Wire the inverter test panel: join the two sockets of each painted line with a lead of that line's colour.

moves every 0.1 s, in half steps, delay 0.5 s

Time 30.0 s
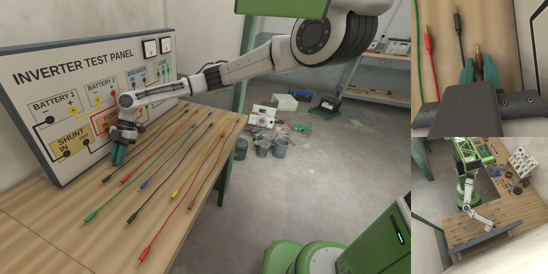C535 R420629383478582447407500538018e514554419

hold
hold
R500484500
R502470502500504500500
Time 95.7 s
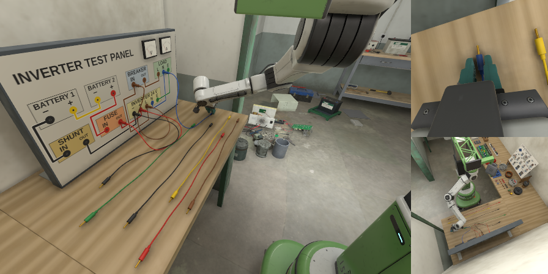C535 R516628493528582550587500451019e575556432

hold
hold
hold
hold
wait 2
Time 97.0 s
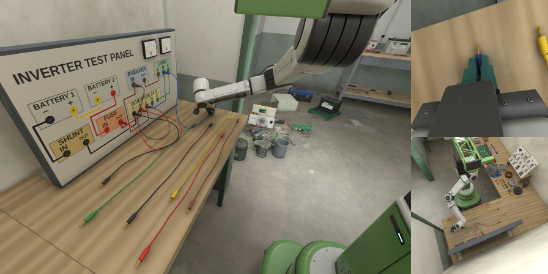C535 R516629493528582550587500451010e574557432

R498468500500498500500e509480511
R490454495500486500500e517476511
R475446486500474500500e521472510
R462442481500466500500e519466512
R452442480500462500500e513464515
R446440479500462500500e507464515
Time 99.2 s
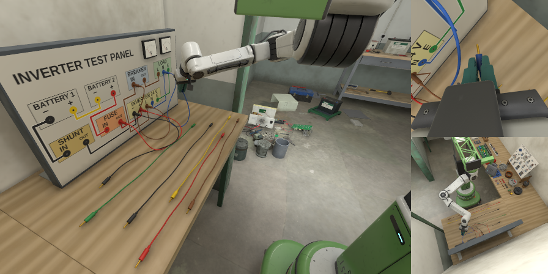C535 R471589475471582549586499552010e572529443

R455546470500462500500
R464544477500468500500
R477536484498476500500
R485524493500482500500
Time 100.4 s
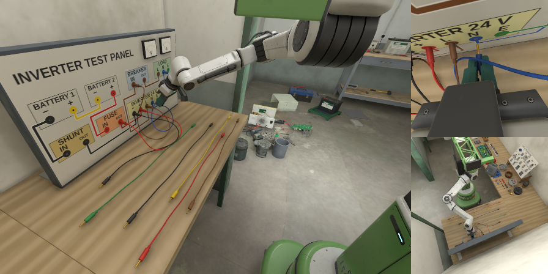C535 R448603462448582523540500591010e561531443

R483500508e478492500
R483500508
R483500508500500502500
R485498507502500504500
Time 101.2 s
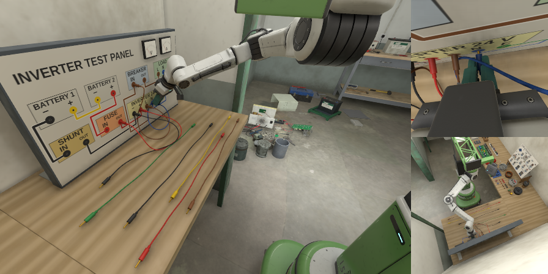C535 R443603464448582522540500592010e555529443

R492498503500500502500
R498498500500500500514
hold
hold
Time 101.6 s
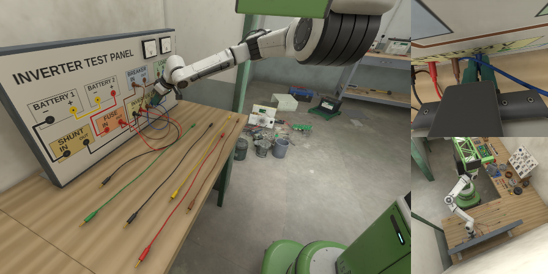C535 R442603464448582523540500592011e554530443

hold
R500500500500500500500
R502500500
R504498498
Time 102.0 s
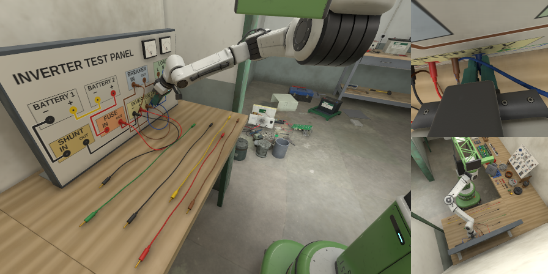C535 R442603464448583523540500592011e554529443

R512484495
R519464492500498500500
R517436492500492500500e527450510
R509416491500486500500e521424510
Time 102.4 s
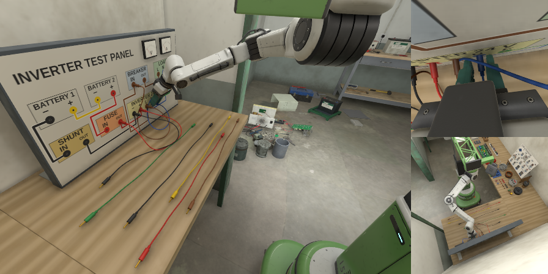C535 R441603464448582523540500592024e553529443

R504402482500478500500e519408508
R505402467500470500500
R508412447500466500500
R508428431500462500500e518424496
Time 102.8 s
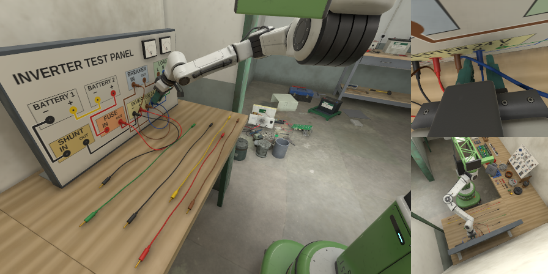C535 R444596463447582522538500593024e558524444

R509454417498462500500e512442495
R506472409498462500500e506462496
R502488403500462500500e494480497
R498498402500462500500e488492499
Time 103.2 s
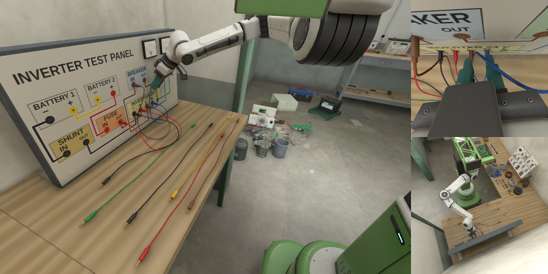C535 R446576457444582511519499598025e562506445

R494508402500462500500e478498500
R489514401498462500500e470504501
R488522401498462500500e460510499
R484526403500462500500e450516498
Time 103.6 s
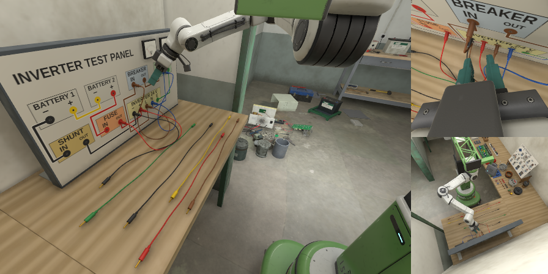C535 R447569438443582495491499600025e563497445

R480530405500462500500e444518497
R476532408500462500500
R474536410500462500500
R470538412500462500500
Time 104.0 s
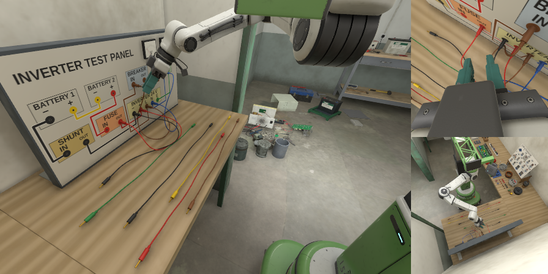C535 R445572417446582479464500593025e557498445

R467542415500462500500e418534481
R465544415500462500500e414536475
R463550419500462500500e417544471
R461556421500462500500e419554465
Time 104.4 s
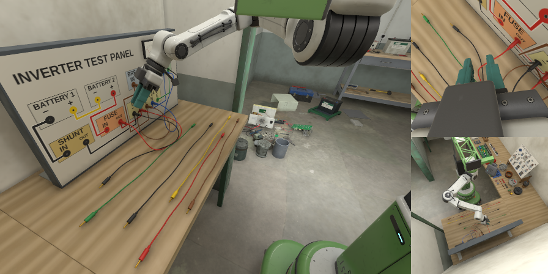C535 R440579397454582465439499579025e544503444

R457562425500464500500e418560457
R458568431500466500500e419564449
R463582443500470500500e429570446
R468586453500474500500e441570445
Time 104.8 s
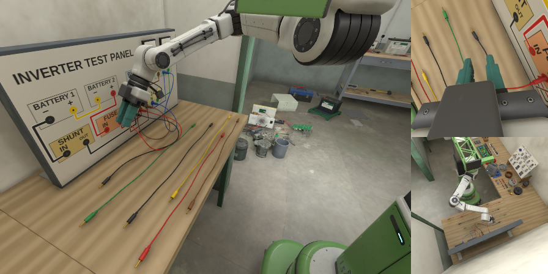C535 R432589379466582454419500559025e527511439

R477580470500484500500e458560453
R487566483502492502500
R494548495502496502500
R498534498
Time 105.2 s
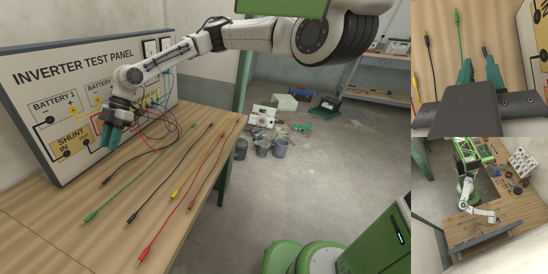C535 R424604365479582446407500537025e510525428

R500516500
hold
R500498500
hold
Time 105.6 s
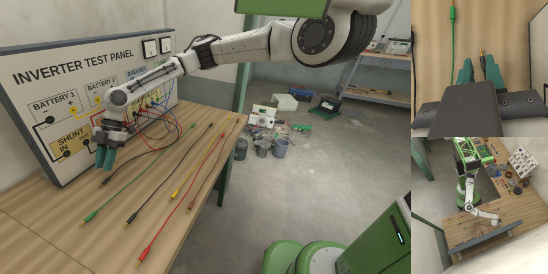C535 R420618360483582445404500529025e504536420

hold
hold
R498518502500500500494
R496534502500502500500
R498538500
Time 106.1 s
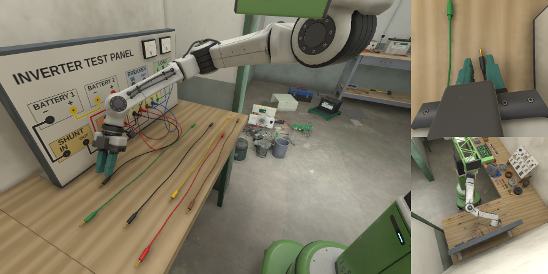C535 R420621360483582445404500529025e504537420

R500528500e495514490
R500520500e493506493
R500512500
hold
hold
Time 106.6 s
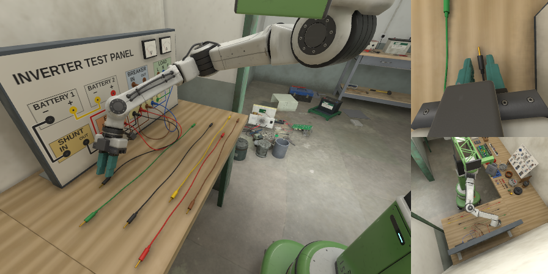C535 R420625360483582445404500530024e504541418

R500500500500500500482
hold
hold
hold
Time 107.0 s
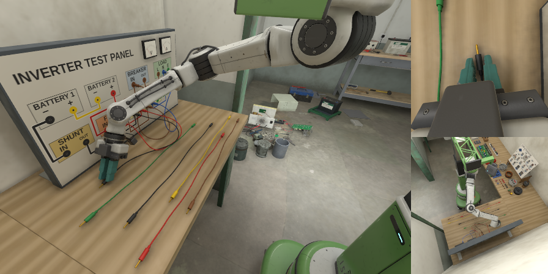C535 R420629360483582445405500530019e503542417

hold
hold
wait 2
R500484500
R500464500
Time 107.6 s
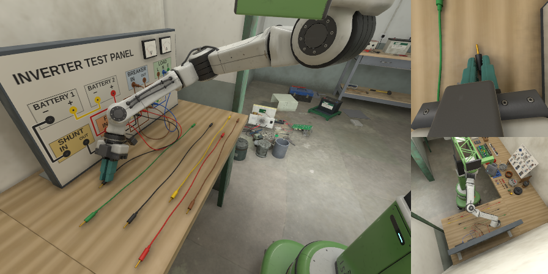C535 R420629360483582445405500530011e503542417

R494438504500504500500
R489420509500512500500e504446526
R483414513500522500500e509436529
R481420518500530500500e513436529
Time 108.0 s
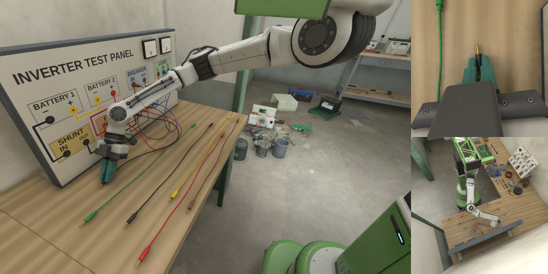C535 R420629360483582445405500530010e503542417

R486440519498536500500e514448525
R492458519498538500500e514454521
R497474516500538500500
R501482514500538500500
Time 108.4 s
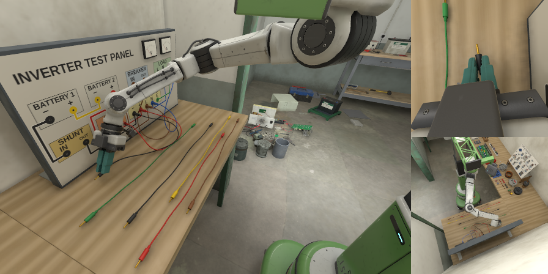C535 R418615362479582447406500535010e504531422

R503486512500538500500
R503490512498538500500
R503492510498538500500e525530512
R501492512500538500500
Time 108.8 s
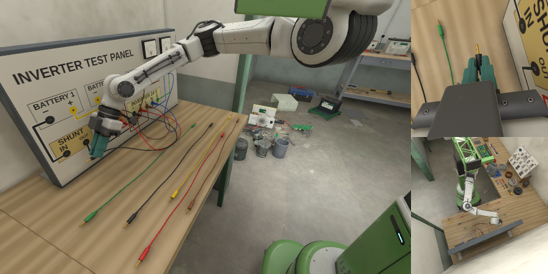C535 R415604366466582454419500558010e507521427

R501494510500538500500
R499496510500538500500
R499496510500538500500
R499496510500538500500
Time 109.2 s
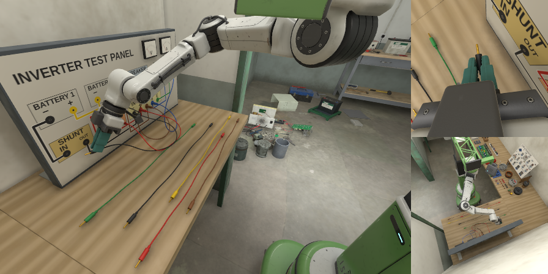C535 R416601368455582464438500578010e512523430

R499498510500538500500e501534490
R497498510500538500500
R495498508500538500500
R495500508500538500500
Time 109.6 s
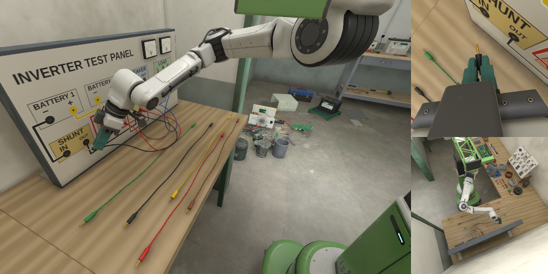C535 R416600370447582478461500592010e516533430

R493502509502538500500
R491504509502538500500e478522476
R489506509500538500500e476520474
R487508507500536500500e476520472
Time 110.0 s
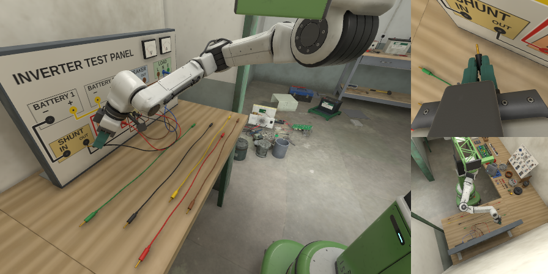C535 R415600373443582493488500599010e516540427

R487510507500530500500e478520472
R489510507500524500500e480514476
R490508505500518500500e485508483
R492506503502512500500
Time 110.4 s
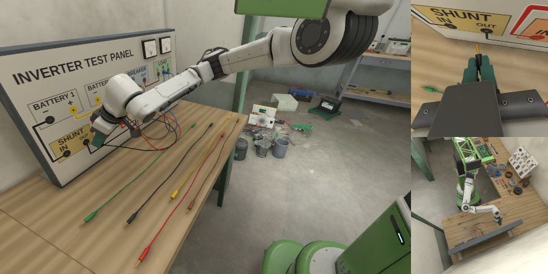C535 R414600375444582509516500599010e512546422

hold
hold
hold
R494500503498500500500
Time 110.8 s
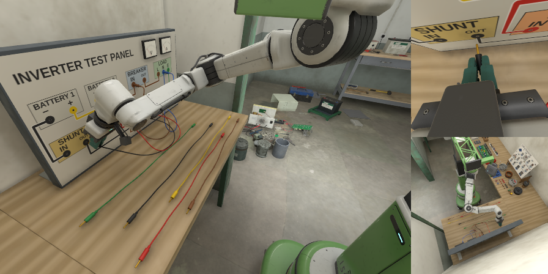C535 R411602376447582521537500593010e508549417

R488498505
R483498508500500498500
R481498508
R483498508500500500500
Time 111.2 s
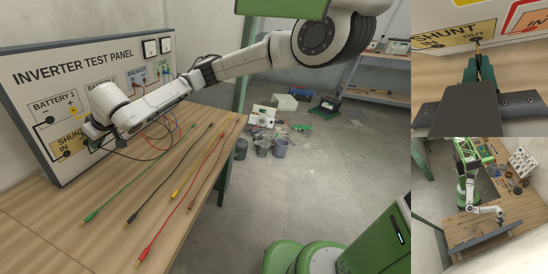C535 R410603376448582523540500592010e507549417

R485498507
R483498510500500504500
R483498510
R483498510503500506500
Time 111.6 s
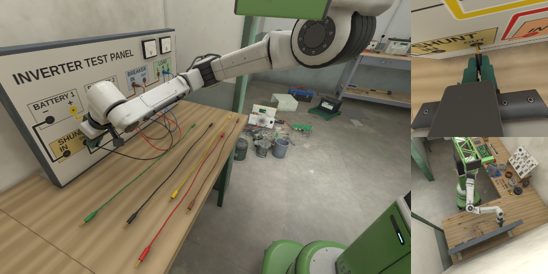C535 R407603378449583523540500592010e505548415

R481498510
hold
R487496507
hold
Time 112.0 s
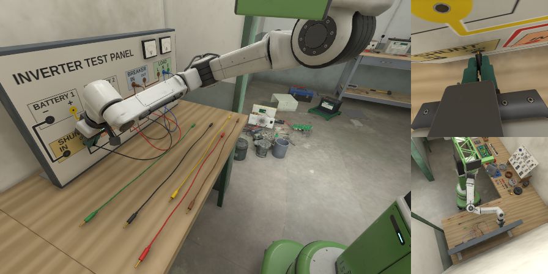C535 R405603379449583522540500592010e504548415

hold
R492498505500500504500
R498498502500500500514e498494502
Re498492502
hold
